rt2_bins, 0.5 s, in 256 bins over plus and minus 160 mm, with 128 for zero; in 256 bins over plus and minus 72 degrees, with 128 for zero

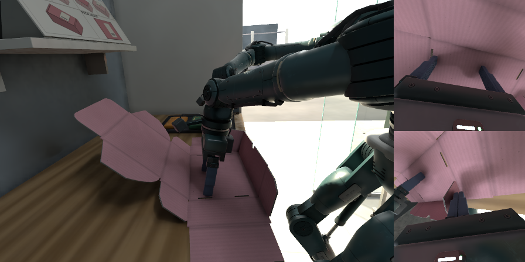R 458 2 47, -4 45 -89, -5 -89 -45, 0. L 505 197 16, 18 2 -98, 14 -99 0, 100. Base. Camera 453 685 303, 14 -94 -32, -99 -13 -5

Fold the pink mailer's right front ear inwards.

0 102 176 117 122 135 145 243 128 128 128 128 128 128 23 128 128 128
